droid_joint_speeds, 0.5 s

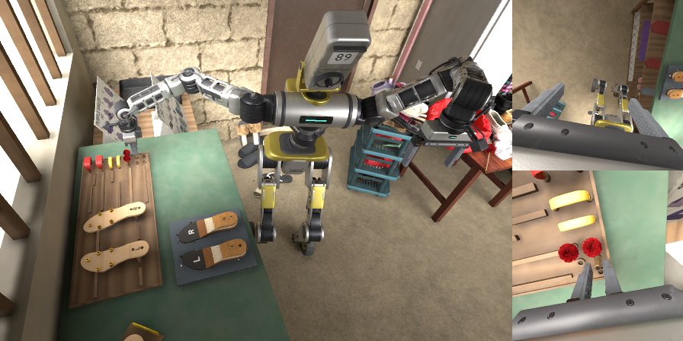R joints 90 132 -108 69 -83 73 12, -29 -716 835, 0 0 -100, -97 -25 0, 19. L joints 155 33 -131 80 139 -103 33, 412 231 1230, 0 0 -100, 0 -100 0, 110. Torso joints 377. Base. Camera 983 -289 1787, -69 7 -72, 4 100 6

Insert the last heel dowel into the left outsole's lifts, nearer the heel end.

[-0.01, 0.01, 0.01, 0.01, 0.00, 0.00, 0.00, 1.00, 0.00, 0.00, 0.00, 0.00, 0.00, 0.00, 0.00, 0.00, 0.000, 0.000, 0.000, 0.000]
